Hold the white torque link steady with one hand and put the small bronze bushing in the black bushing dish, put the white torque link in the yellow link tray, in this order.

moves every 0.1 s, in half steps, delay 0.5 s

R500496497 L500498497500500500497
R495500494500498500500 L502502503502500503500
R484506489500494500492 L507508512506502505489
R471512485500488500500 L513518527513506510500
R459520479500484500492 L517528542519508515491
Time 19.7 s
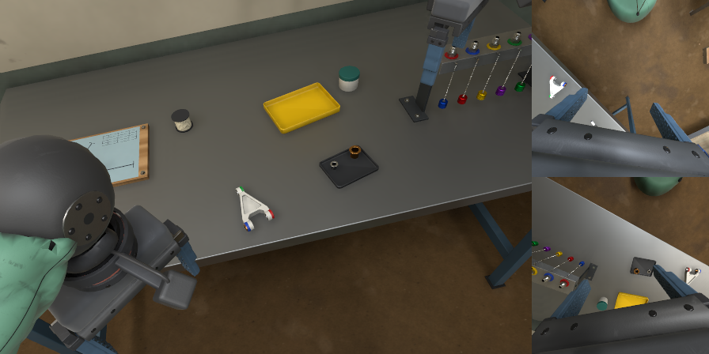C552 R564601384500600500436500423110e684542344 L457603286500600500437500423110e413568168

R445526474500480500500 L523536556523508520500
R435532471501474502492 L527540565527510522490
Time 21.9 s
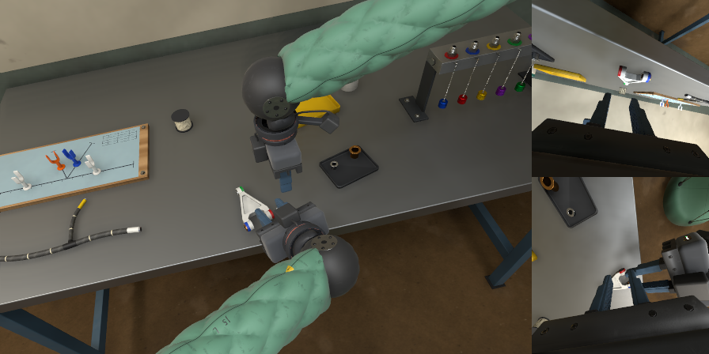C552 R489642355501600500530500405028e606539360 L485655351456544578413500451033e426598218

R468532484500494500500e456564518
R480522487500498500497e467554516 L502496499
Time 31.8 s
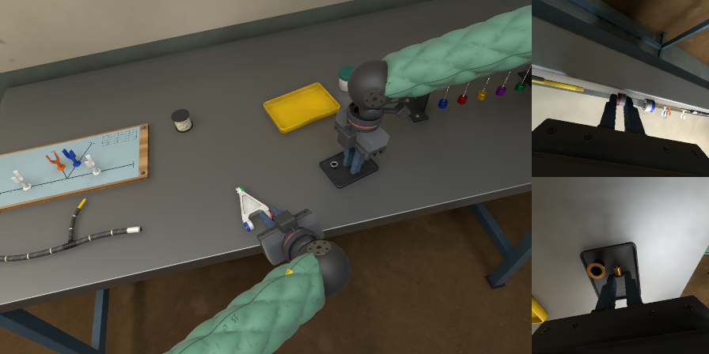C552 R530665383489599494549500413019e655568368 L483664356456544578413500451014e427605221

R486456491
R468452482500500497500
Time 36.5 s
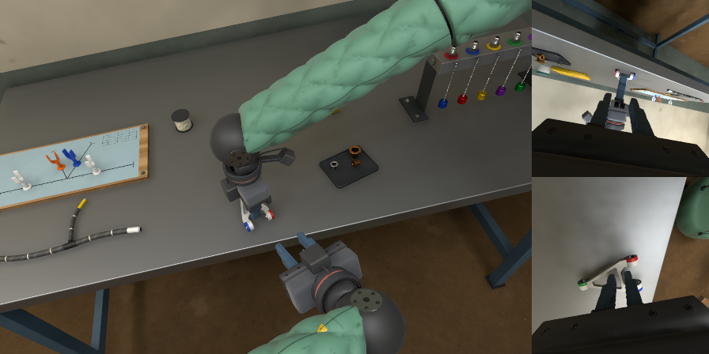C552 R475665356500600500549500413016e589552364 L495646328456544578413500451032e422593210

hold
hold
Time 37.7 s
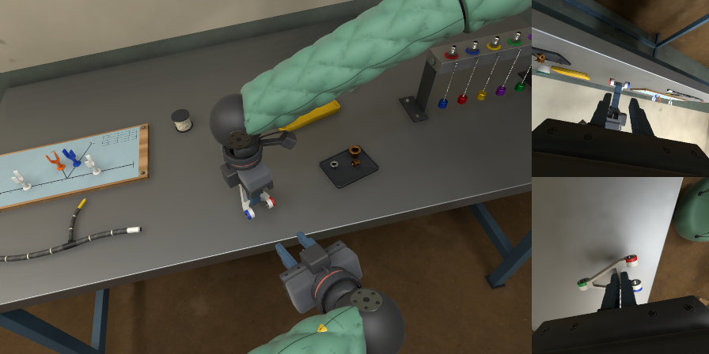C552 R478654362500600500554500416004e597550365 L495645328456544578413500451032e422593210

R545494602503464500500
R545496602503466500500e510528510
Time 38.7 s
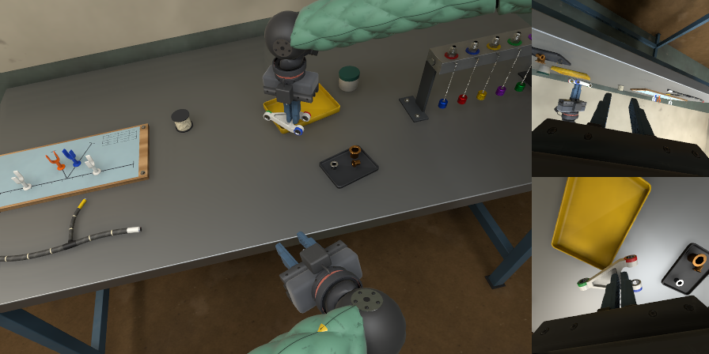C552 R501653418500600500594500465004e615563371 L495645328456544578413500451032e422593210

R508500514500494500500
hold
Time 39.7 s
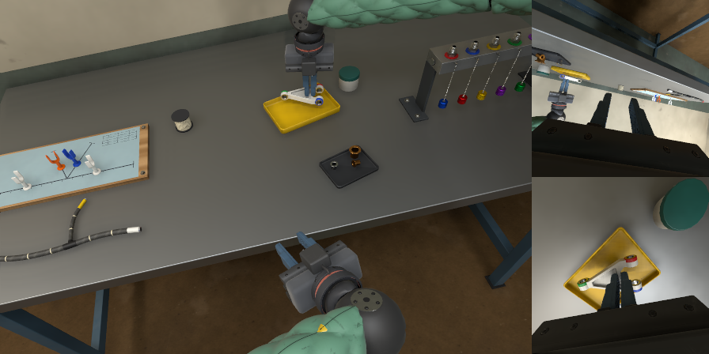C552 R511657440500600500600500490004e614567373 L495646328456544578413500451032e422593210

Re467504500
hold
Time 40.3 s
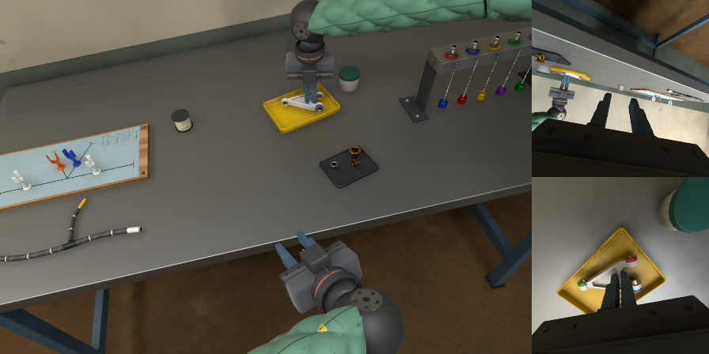C552 R511663440500600500600500491004e613567373 L495646328456544578413500451032e422593210

hold
hold
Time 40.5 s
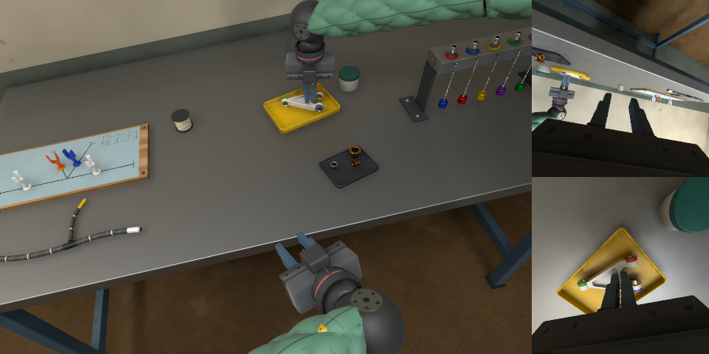C552 R511663440500600500600500491004e613567373 L495646328456544578413500451032e422593210

R502494496
R502486496
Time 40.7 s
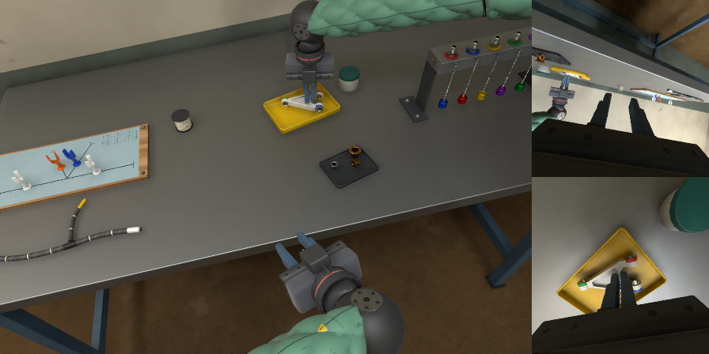C552 R511663440500600500600500491010e613567373 L495646328456544578413500451032e422593210

R502472496500500500504
R503452490
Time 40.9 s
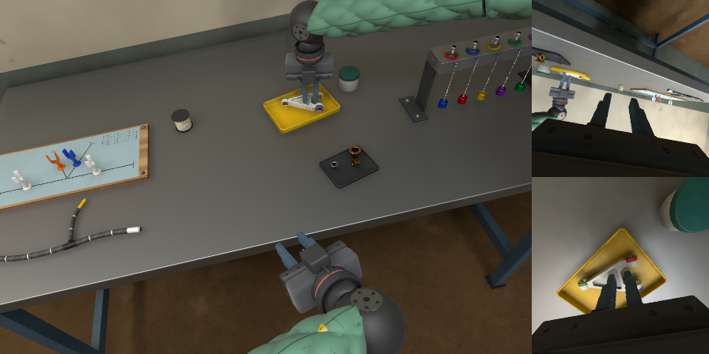C552 R511663440500600501600500491015e613567373 L495646328456544578413500451032e422593210

R506438485500500500510
R515428471
R523424457500500500508
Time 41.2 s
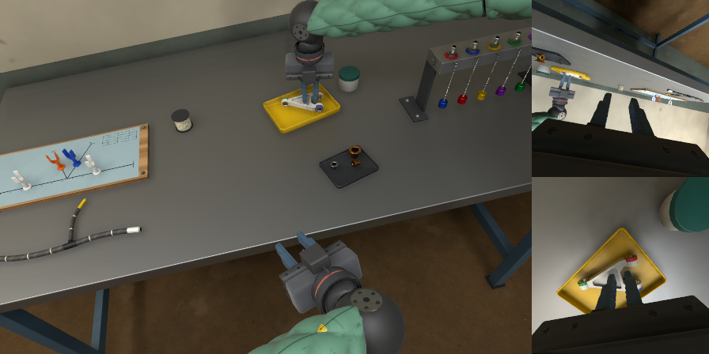C552 R511663440500600500600500491015e613567373 L495646328456544578413500451032e422593210

R523430457
R520440464
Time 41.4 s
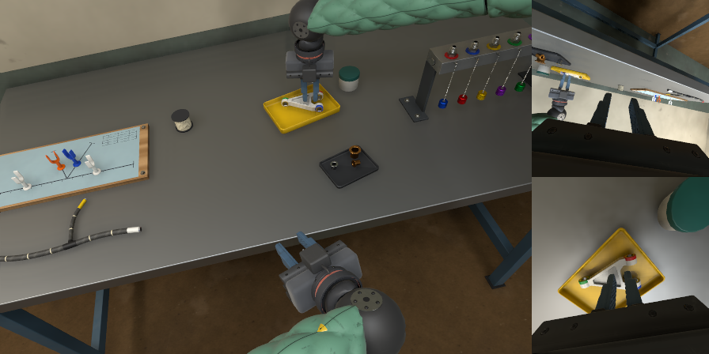C552 R511661440500600500600500491019e613566372 L495646328456544578413500451032e422593210

R515458473
R509474483
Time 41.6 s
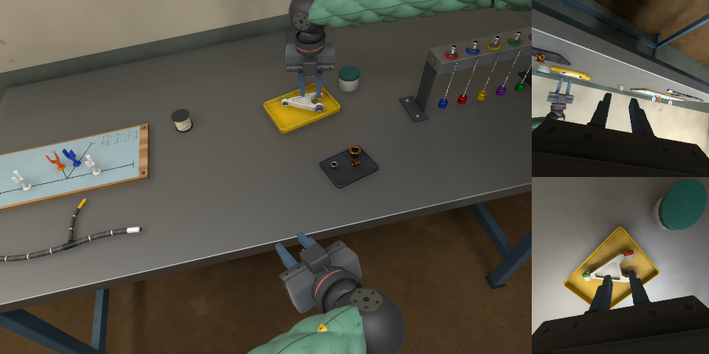C552 R512653438500600500600500491029e618562371 L495646328456544578413500451032e422593210

R504486489
R501492494499500498503
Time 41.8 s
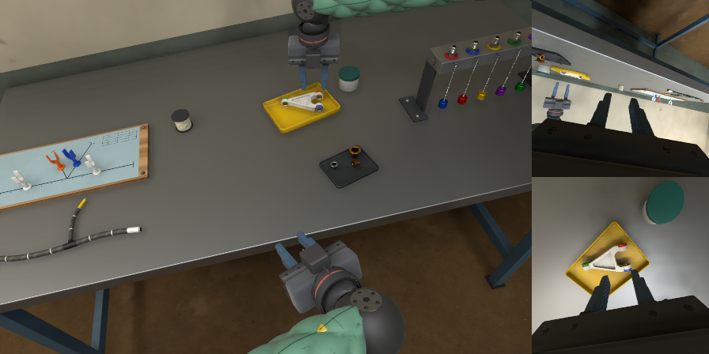C552 R514646434500600501600500491037e623558370 L495645328456544578413500451032e422593210

R500496497
R500496497
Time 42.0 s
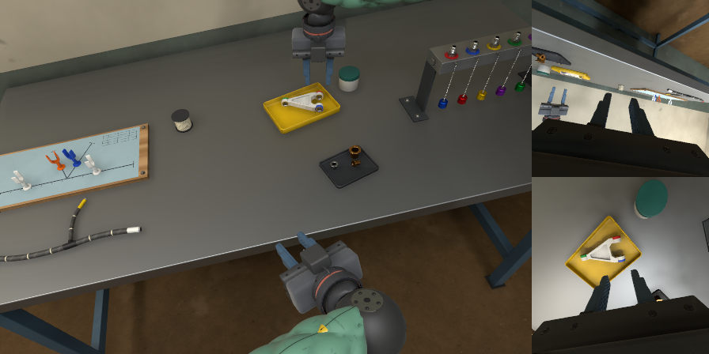C552 R516640430500600501600501491037e626556369 L495645328456544578413500451032e422593210

hold
hold
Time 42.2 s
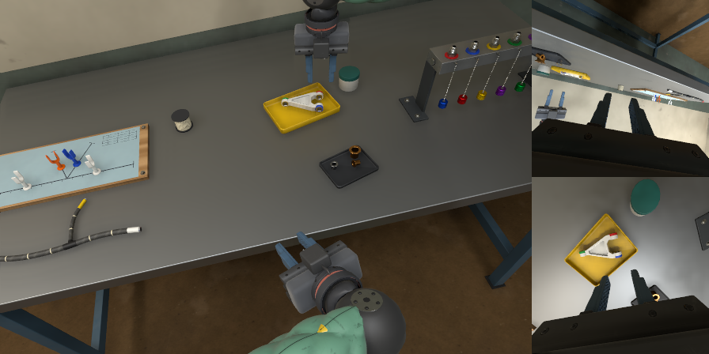C552 R517638429500600501600500491037e627555369 L495646328456544578413500451032e422593210

hold
R500496497
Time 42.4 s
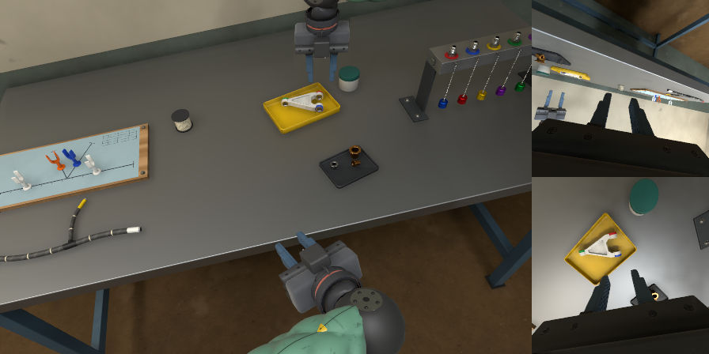C552 R517638429500600500600500491040e627555369 L495646328456544578413500451032e422593210

hold
hold
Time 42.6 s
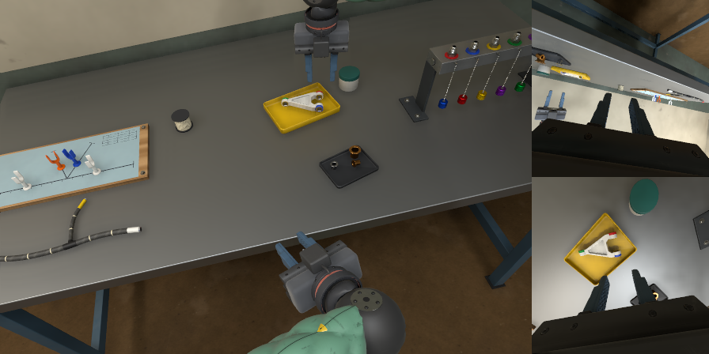C552 R517638429500600500600500491040e626555369 L495646328456544578413500451032e422593210

hold
hold
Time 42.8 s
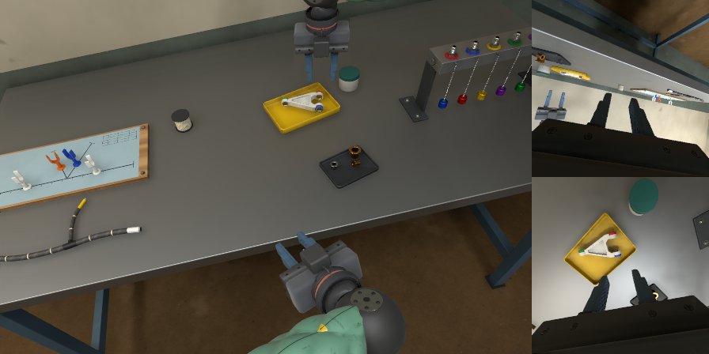C552 R517638429500600500600500491040e626555369 L495646328456544578413500451032e422593210

hold
hold
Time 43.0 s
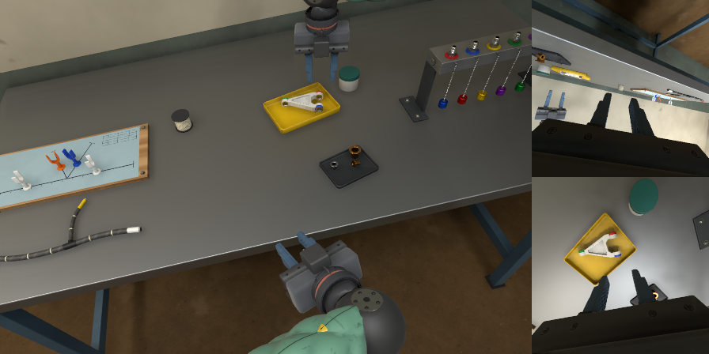C552 R517638429500600500600500491040e626555369 L495646328456544578413500451032e422593210

hold
hold
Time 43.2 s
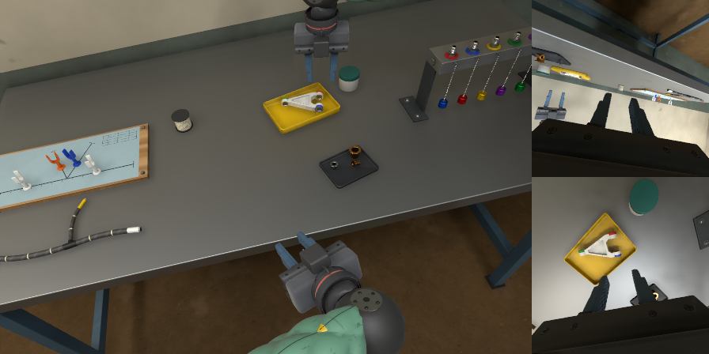C552 R517638429500600500600500491040e626555369 L495646328456544578413500451032e422593210

done
